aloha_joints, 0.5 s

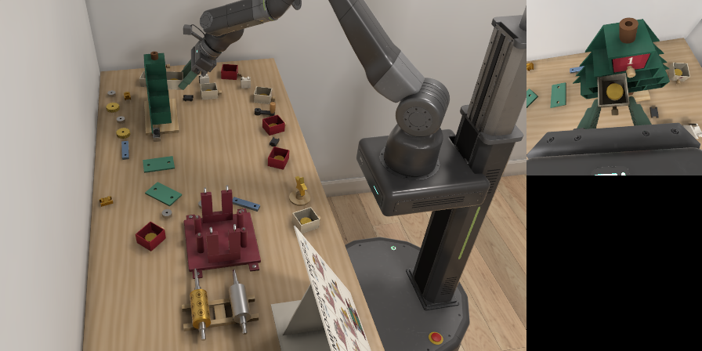R joints 35 53 63 36 34 -56, 658 -402 158, 64 -5 -77, -8 -100 0, 49. Torso joints 487. Base. Camera 702 1091 1097, -15 -73 -67, -98 18 2
[0.619, 0.917, 1.108, 0.627, 0.587, -0.977, 0.45, 0.487, 0.000, 0.000, 0.000]

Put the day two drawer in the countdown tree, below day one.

[0.594, 0.976, 0.957, 0.493, 0.736, -0.873, 0.42, 0.487, 0.000, 0.000, 0.000]
